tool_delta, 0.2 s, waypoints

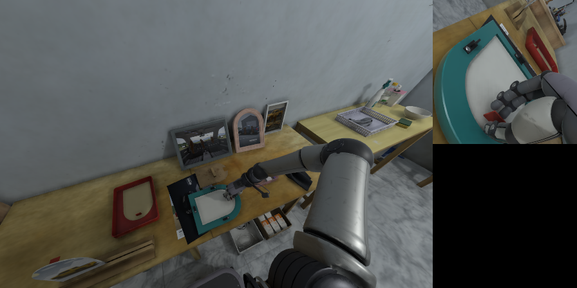R 69 654 318, -15 99 4, -95 -13 -30, 12, tips 12 27 105, 21 52 106, 6 51 105, -8 34 53. Base. Head -22 44. Camera 683, 0 69 72, 100 0 0

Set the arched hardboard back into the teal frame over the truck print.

R500501498500500500501t500500500i500500500m500500500r500500502 B500500500 E501500
